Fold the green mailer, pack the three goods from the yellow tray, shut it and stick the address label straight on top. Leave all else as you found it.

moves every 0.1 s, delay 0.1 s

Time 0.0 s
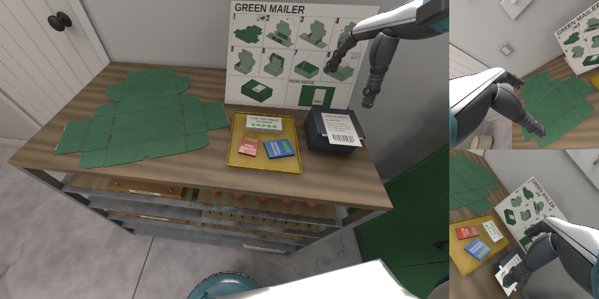C553 R558549324500600500481500598096t515488623i521606624m504606625e622535276 L453511329500600500519500402096t515512623i521394624m504394625e405494265

hold
Lm500502500
Li498500500m500519499
Li496500500m500544485
Li495500500m501554462
Lm502540457
Li498500500m502516470
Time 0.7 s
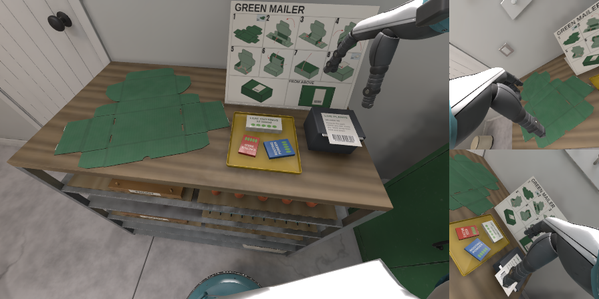C553 R558549324500600500481500598096t515488623i521606624m504606625e622535276 L453511329500600500519500402076t515512623i517395624m505448598e405494265

Lm501504488
Lm500501494
Lm500500495
Rm500498500
Ri498500500m500481499
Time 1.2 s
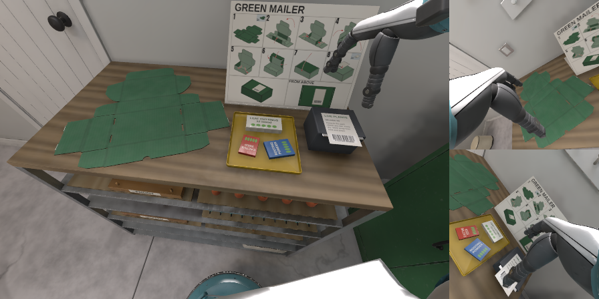C553 R558549324500600500481500598096t515488623i521606624m504606625e622535276 L453511329500600500519500402072t515512623i515394624m506456575e405494265

Ri496500500m500456485
Ri495500500m501446462
Rm502460457
Ri498500500m502483470
Rm501496488
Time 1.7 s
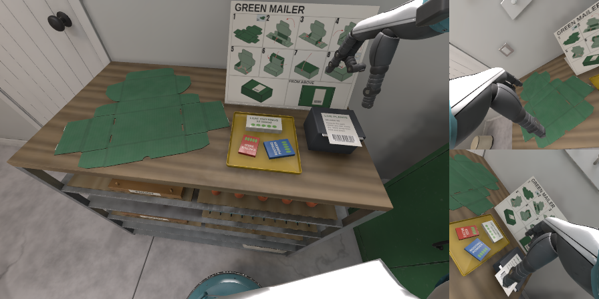C553 R558549324500600500481500598072t515488623i516604624m505545585e622535276 L453511329500600500519500402072t515512623i515394624m506456574e405494265

Rm500499494
Ri500499500m500500495
R500498500t500506501i500494501 L500498500t500494502i500505502
R500495500t500511501i500489501 L500495500t500489502i500511502
R500495500t500512501i500486498 L500495500t500489501i500511501
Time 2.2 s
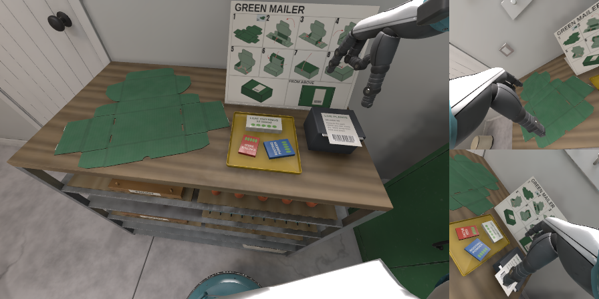C553 R558549324500600500481500598066t515492624i516601625m506543574e622535276 L453510329500600500519500402068t515509624i516398625m506456574e405494265

Rt500511499i499486492 Lt500490499i500512496
Rt500511493i500487484 Lt500492495i500510491
Rt500513485i501489486 Lt500490490i500512484
Rt500510484i501490491 Lt500488483i500511486
Rt500508489i501490497 Lt500490487i501510492
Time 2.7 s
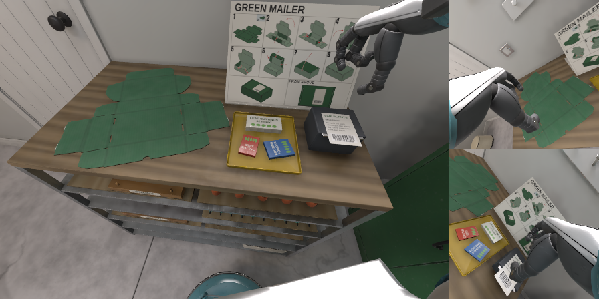C553 R558548324500600500481500598033t516513614i516577609m506543574e622535277 L453509329500600500519500402038t516491618i516420613m506456574e406494265

Rt501511495i501494499 Lt501489492i502510498
Rt502510498i501495500 Lt501490497i501506499
R500498500t501507500i500499500 L500498499t501489499i500505500
R500493499t500500499i501496499m500500499e498497501 L500493499t500500499i500502499e501501505
R500485499t499495500i500499500m500500501e497493501 L501485498t500498498i501507497m500500498e503500508
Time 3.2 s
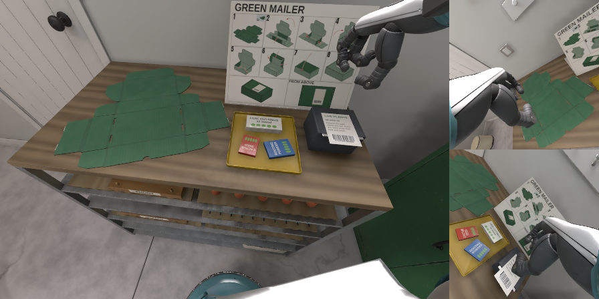C553 R558547324500600500481500598016t517525607i517568607m506543574e622535277 L453509329500600500519500402016t517474607i517432608m506456574e406494265

R500479499501500500500t500501500i500498501m500500501e497486500 L501478498501500500500t500503500i500503500m500501500e505494507
R500474499i500499501e495483502 L500474499t500498500i500501501m500500501e508489505
R500471499t501504500e494482503 L500472500e510486504
R500473500t500502499i500497499m500500499e495482502 L500474500t501492498i501507497m500500498e509485503
R500476500t501508497i502490496m500500497e496481500 L500476500t501486495i502513494m500500497e508484501
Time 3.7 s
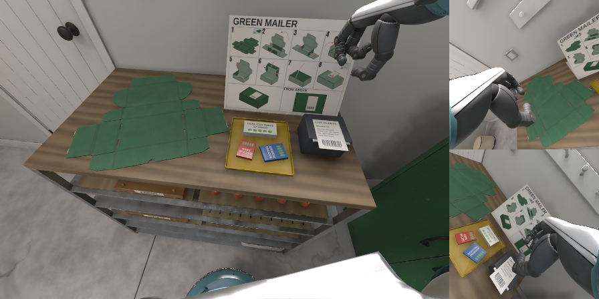C553 R557546328500600501481499598014t517526606i518566608m506543575e619539283 L453507333500600501519501402013t517474606i518435607m506456574e408501273

R500480500t501514495i502486493e497482499 L500480500t501499501i500498501m500500501e506486500
R500482500t500500501i499503501m500500501e497485500 L500482501m500500502e506487501
R500482501e497485500 L500482501e506487501
R500482501e497485499 L500482501e506487501
R500482500e497484499 L500483500e506488501
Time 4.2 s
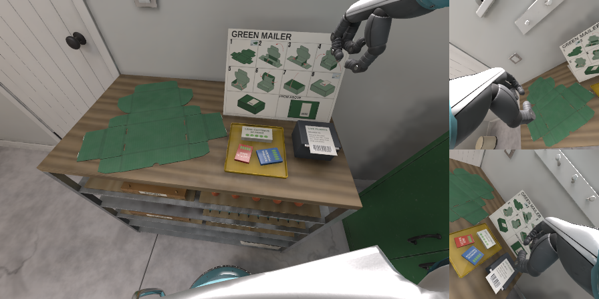C553 R556546332500600501481499598009t517530606i518564607m506543574e616541286 L452507337500600501519501402010t518471606i518435608m506457574e411504277

R499484501e497486500 L500484501e506489502
R500486501e497488500 L500486502499500500500e506491503
R500490501499500500500e498490498 L499490502e505495504
Re498495499 Le504501504
hold
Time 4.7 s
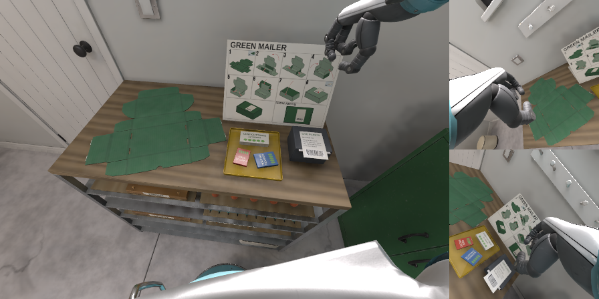C553 R555548335500600500481500598011t517529606i517565608m506543574e614544289 L451510341500600500519500402011t518471606i518434608m506457574e413509281

L500501501
R500499501
hold
B500501500
L500500500 B501506497
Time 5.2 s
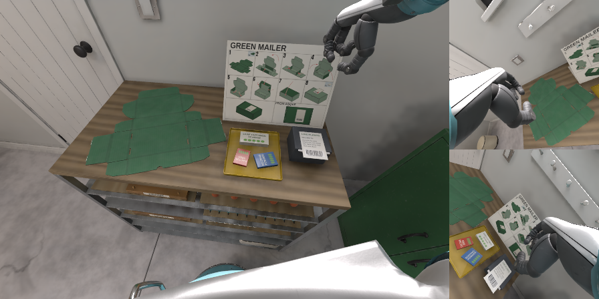C553 R555548335500600500481500598011t517529606i517565608m506543574e614544289 L451510341500600500519500402011t518471606i518434608m506457574e414510282

B504515491
B507526485
B509537480
B511545475
B513552470
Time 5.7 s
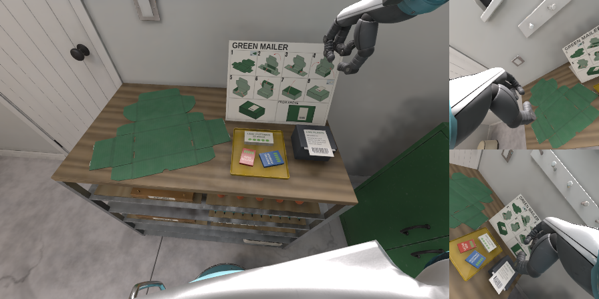C553 R555548335500600500481500598011t517529606i517565608m506543574e615544290 L451510341500600500519500402011t518471606i518434608m506457574e415510281

B514558467
B515562465
B516564464
B517564464
B517563464
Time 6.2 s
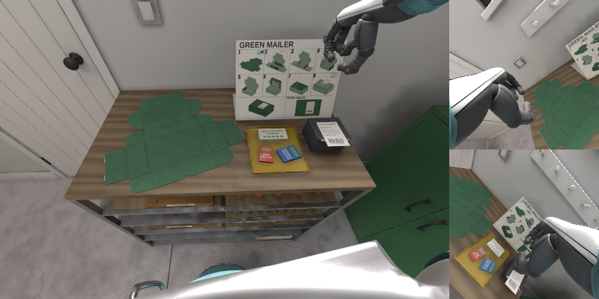C553 R555548335500600500481500598011t517529606i517565608m506543574e617544291 L451510341500600500519500402011t518471606i518434608m506457574e417510281

B516560465
B514556468
B512550472
B511542476
B509533481
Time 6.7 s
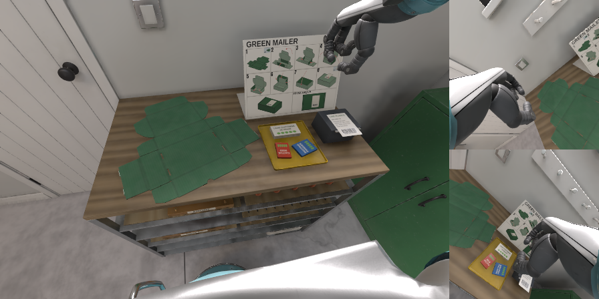C553 R555548335500600500481500598011t517529606i517565608m506543574e616544290 L451510341500600500519500402011t518471606i518434608m506457574e416510281

B506524487
B503514492
hold
hold
hold
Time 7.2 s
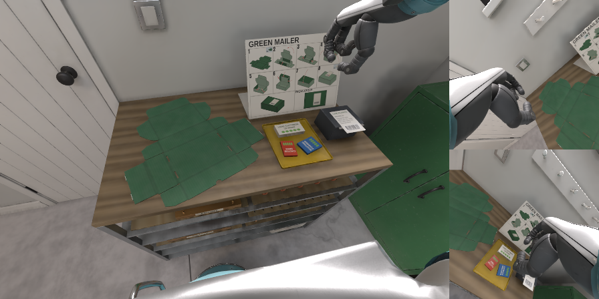C553 R555548335500600500481500598011t517529606i517565608m506543574e614544289 L451510341500600500519500402011t518471606i518434608m506457574e414510282

hold
hold
hold
hold
hold
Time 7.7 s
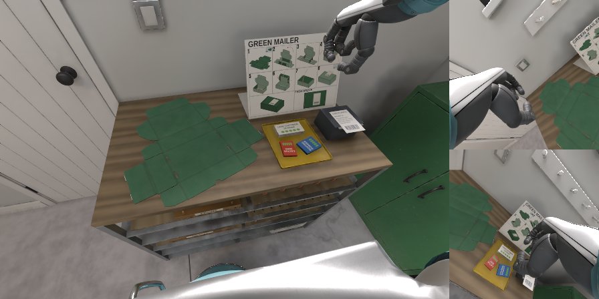C553 R555548335500600500481500598011t517529606i517565608m506543574e614544289 L451510341500600500519500402011t518471606i518434608m506457574e414510282

R499501500500499500500
R499502501499497499500
R498505503497494498500
R497509506495490497500
R495513508494486496500
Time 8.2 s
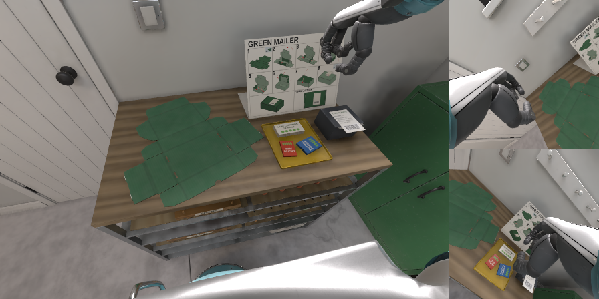C553 R555550336502600497475504597011t517529606i517565608m506543574e613544290 L451510341500600500519500402011t518471606i518434608m506457574e414510282

R494516509493482496500e490510509
R492520510493479496500e488513510
R491524512492476497500e487514510
R490527513492473498500e485515510
R489531513493470499500e484516510
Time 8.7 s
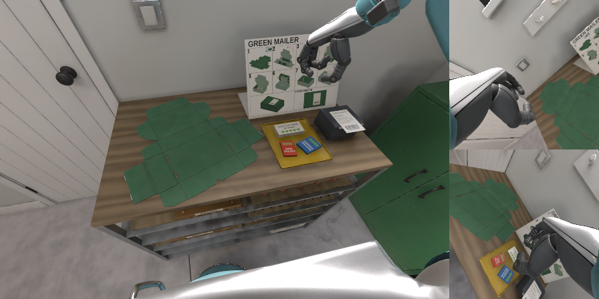C553 R552560341512598486442518580011t517529606i517565608m506543574e608549294 L451510341500600500519500402011t518471606i518434608m506457574e414510282

R488534513494469501500e483517509
R487538513494468503500e481519509
R486541512495467505500
R484543510497468507500
R483544508499469509500
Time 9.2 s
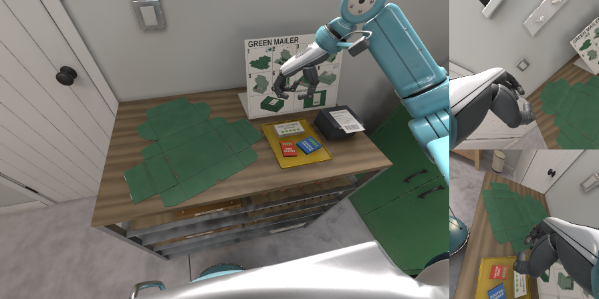C553 R545580348516597483408521533011t517529606i517565608m506543574e599558299 L451510341500600500519500402011t518471606i518434608m506457574e414510282

R483545506500470510500
R483545503501473511500
R482543501502476513500
R483541499502478513500
R484538498502481512500
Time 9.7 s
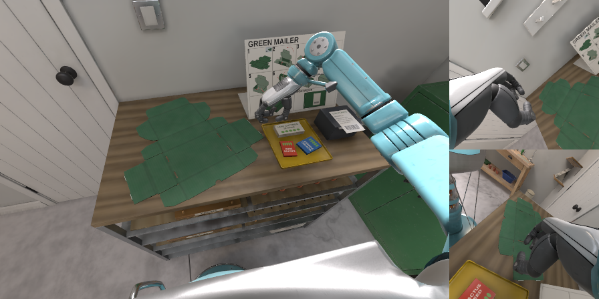C553 R535603350502599489401501485011t517529606i517565608m506543574e589569301 L451510341500600500519500402011t518471606i518434608m506457574e414510282

R485534497503484511500
R487529497503487510500
R490524496503490508500
R492518497503493506500
R495512498502496504500
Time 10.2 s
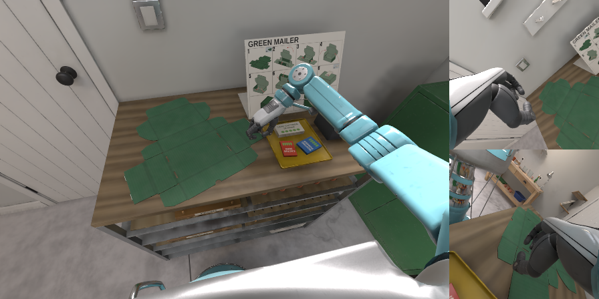C553 R528619348487599492409485460011t517529606i517565608m506543574e581576301 L451510341500600500519500402011t518471606i518434608m506457574e414510282

R497506499501498502500
R499502499500499501500
hold
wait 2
L500501500
L500505502500502500500
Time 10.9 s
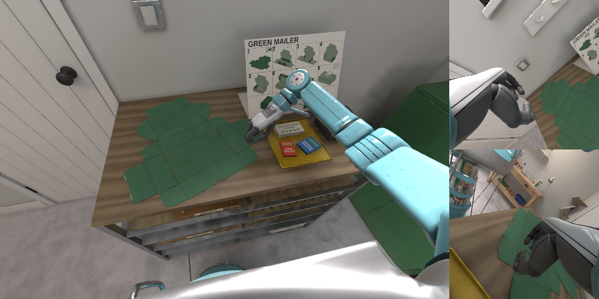C553 R526621348484598492411482457011t517529606i517565608m506543574e579577300 L451510341500600500519500402011t518471606i518434608m506457574e414510282

L499512504499504500500
L499519506498506499500
L499526508498508499500
L498533509498510499500e490528505
L498539509498511499500e489534504
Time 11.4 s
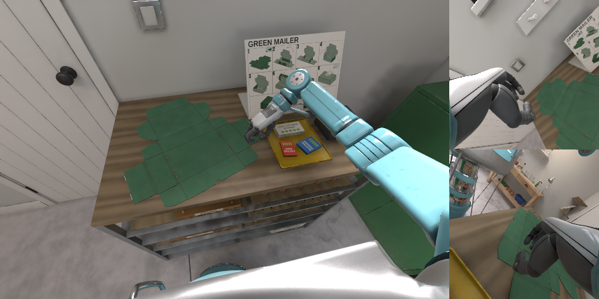C553 R526621348484598492411482457011t517529606i517565608m506543574e579577300 L451517343500600498511498401011t518471606i518434608m506457574e411515283

R500500500 L498544508498513498500e490538504
L498550507498514498500
L498554504498515498500
L498559500499516497500e485549493
L498561497500516496500e485552489
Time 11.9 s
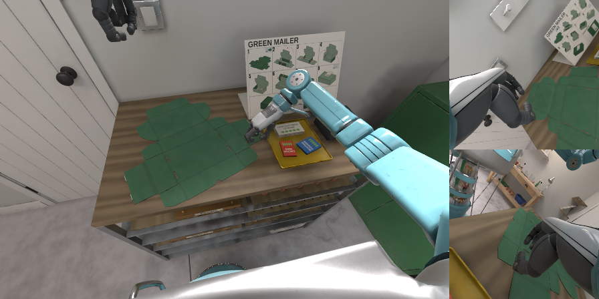C553 R527621348484598492411482457011t517529606i517565608m506543574e579577300 L450542347502600494487494401011t518471606i518434608m506457574e405536284

L498563493500516497500e487553485
L499562488501516497500e488552480
L499561483502515496500e488551474
L499560479503515496500e488549469
L500558475503514497500e489545466
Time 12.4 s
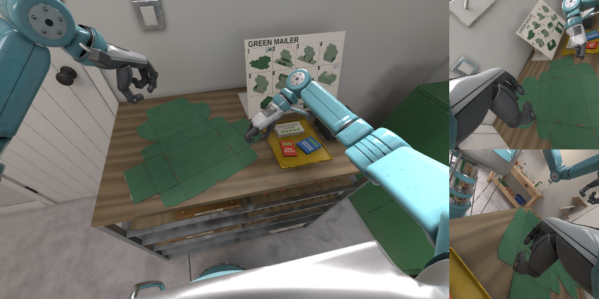C553 R527621348484598492411482457011t517529606i517565608m506543574e579577300 L449574342506600494458497409011t518471606i518434608m506457574e398563275

L500554472504513498500e490541463
L501549470504512498500e491536460
L501545468505512498500e493531459
L502540466505511498500e494527458
L502535466505510498500e494522460
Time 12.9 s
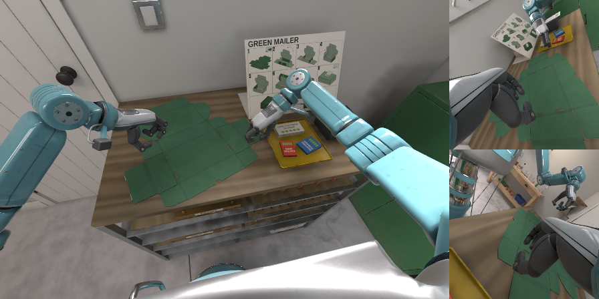C553 R527621348484598492411482457011t517529606i517565608m506543574e579577300 L450602327510600500438506422011t518471606i518434608m506457574e392584255

L503529467504509499500e495517462
L503524469504508499500e496512465
L503520472504507499500e496508468
L503517475504507500500e497506472
L503512478503506500500e498504477
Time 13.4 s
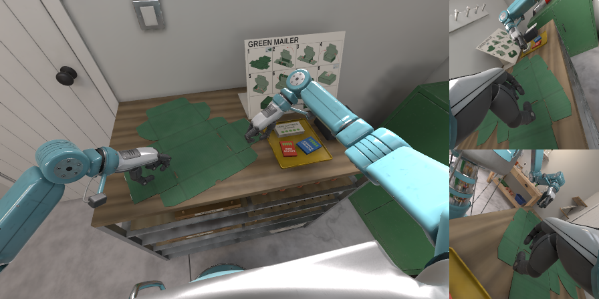C553 R527621348484598492411482457011t517529606i517565608m506543574e579577300 L451615312513599506427514432011t518471606i518434608m506457574e389592235

L502509482502504500500e498503481
L502507487502503500500
L501504491
L501502495
hold
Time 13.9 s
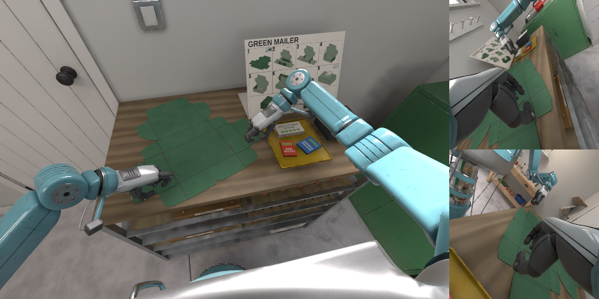C553 R527621348484598492411482457011t517529606i517565608m506543574e579577300 L452621302513599511422517440011t518471606i518434608m506457574e388593226

hold
hold
R499511501 L499511500
R499522501 L499522500
R498527500 L499528500
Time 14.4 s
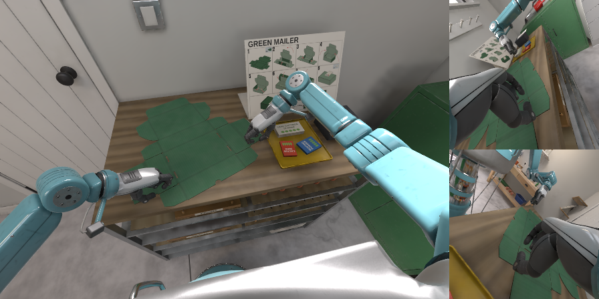C553 R526624348484598492411482457011t517529606i517565608m506543574e579578300 L452624302513599510422517440011t518471606i518434608m506457574e388594225

R499525501 L499526501
R499520500 L499520500
R499514500 L500514500500500499500
R500511500 L500510500
R500510500 L500510500500500500500
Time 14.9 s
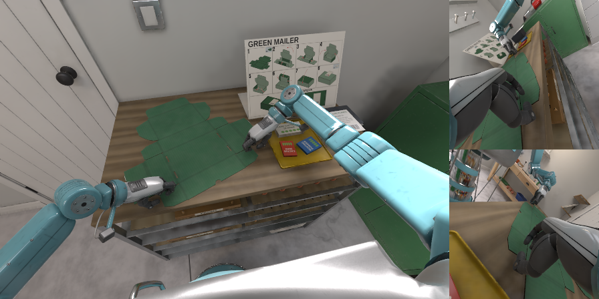C553 R526635348484598492411482457011t517529606i517565608m506543574e574580300 L452635302514598510422518440011t518471606i518434608m506457574e390596222

R500510500 L500510500
R500510500 L501510500
R500506500 L501506500
hold
Lt500501501
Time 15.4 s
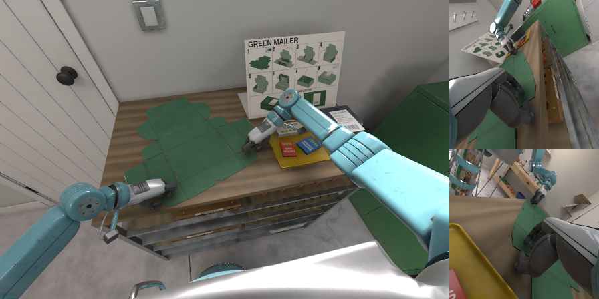C553 R526638348484598493411483457011t517529606i517565608m506543574e572580301 L452638302514598511422517440010t518471605i518434608m506457574e391597222

Lt500502501
Rt500499501
R498500498 L502502502t500502502
R496497497 L504499503
R494497496 L506499504
R494497497 L506499503
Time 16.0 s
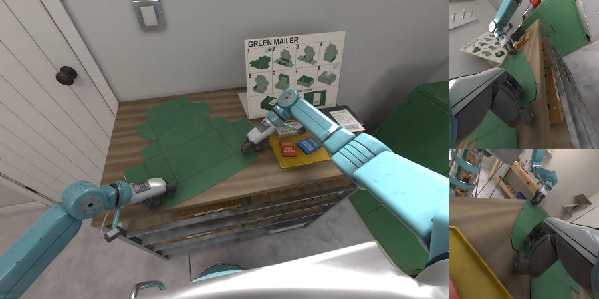C553 R525638347485599493411483457012t517528607i517565608m506543574e573581300 L453637303513599510422517440012t518472607i518434608m506457574e392597222

R496496498 L504497502
R498495499 L502494502
R499492499 L502491502t500499500
R498489498 L502489501t500499499
R496485497 L504486502
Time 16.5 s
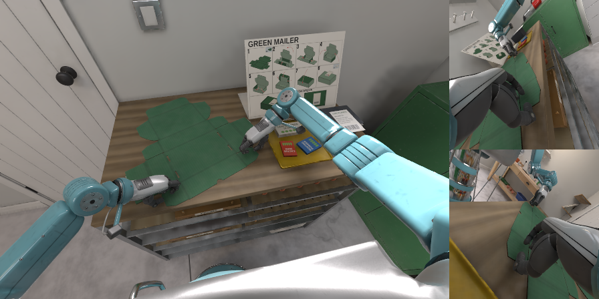C553 R523635346484598493411483457012t517528607i517565608m506543574e574582299 L455635304514598510422517440012t518472607i518434608m506457574e393597224

R494483496 L506483504
R491483495e507497500 L509482506
R488483493 L512483508500500499500
R485484491498500504500 L515484509503500496500
R484487489495500510500 L517486510507500492500
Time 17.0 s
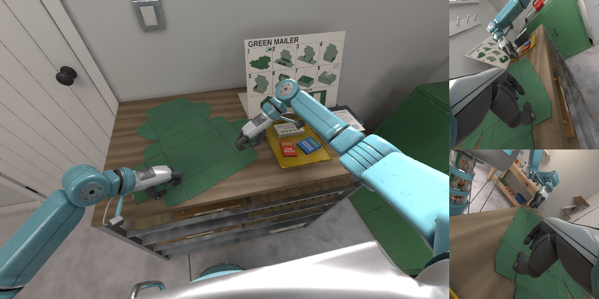C553 R518626343484598493411482457012t517528607i517565608m506543574e577581299 L459626307515598511422519440011t518472606i518434608m506457574e394598229

R481490487492500516500 L520489512511500487500e513510494
R478492486491500519500 L521493514513500484500e515512491
R478498487491500518500 L521498513512500484500
R481503488492500515500 L519503512511500486500
R483508489494500511500 L517508511508500490500
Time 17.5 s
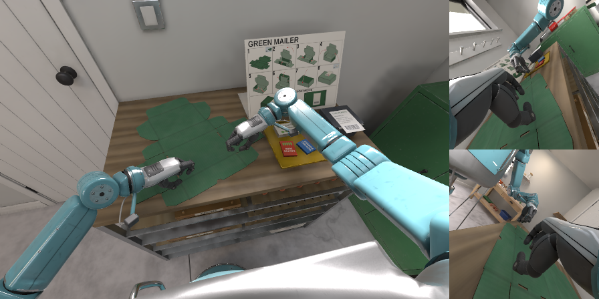C553 R507622336457588479421452462012t517528607i517565608m506543574e574586296 L471622314538588529430548446011t518472606i518434608m506457574e400602227

R484511490497500508500 L515511510505500494500
R486512491499500504500 L514513509503500497500
R487513492 L513513508
R489515493 L512514507
R490515494 L509515506
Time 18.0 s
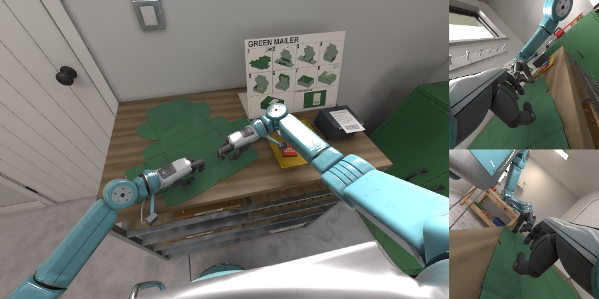C553 R499627331449583476426444464012t517528607i517565608m506543574e569590293 L479627319545582535435557450011t518472606i518434608m506457574e407605228

R493515496 L507515504
R496511498 L504511502
R503496502 L497496499
R510481506 L491483494
R516475510 L485475491
